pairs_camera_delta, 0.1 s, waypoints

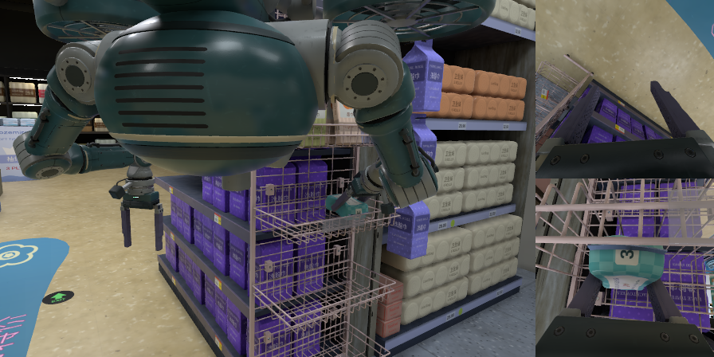R 224 81 981, -29 50 82, -93 5 -36, 56. L -323 169 877, -2 99 16, -97 -5 23, 80. Camera 913, 2 -99 -16

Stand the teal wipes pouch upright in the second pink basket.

R: position x=+4 y=-23 z=-7 rotation rx=+5.0 ry=-0.8 rz=+2.1 grip=-2 | L: position x=+1 y=+0 z=+0
